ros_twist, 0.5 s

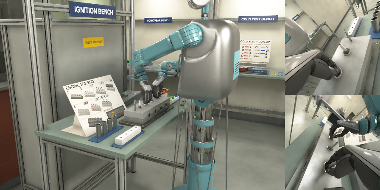R 365 -111 105, 0 0 -100, 36 93 0, 10, tips 15 36 124, 23 60 125, 6 62 124. L 364 59 106, -1 -1 -100, 88 -48 -1, 0, tips 28 -44 122, 24 -56 126, 6 -50 123. Base. Camera -394 1513 572, 46 -85 -25, -88 -48 0

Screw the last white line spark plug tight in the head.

right_twist: {linear: {x: -0.002, y: 0.001, z: -0.001}, angular: {x: -0.01, y: 0.01, z: -0.75}}
right_gripper: {position: 0.000}
right_thumb: {thumb_x: 0.002, thumb_y: 0.014, thumb_z: -0.006}
right_index: {index_x: -0.002, index_y: -0.012, index_z: -0.003}
right_middle: {middle_x: 0.000, middle_y: -0.009, middle_z: -0.003}
left_twist: {linear: {x: 0.000, y: 0.000, z: 0.000}, angular: {x: 0.00, y: 0.00, z: 0.00}}
left_gripper: {position: 0.000}
left_thumb: {thumb_x: 0.000, thumb_y: 0.000, thumb_z: 0.000}
left_index: {index_x: 0.000, index_y: 0.000, index_z: 0.000}
left_middle: {middle_x: 0.000, middle_y: 0.000, middle_z: 0.000}
cmd_vel: {linear: {x: 0.000, y: 0.000}, angular: {z: 0.000}}
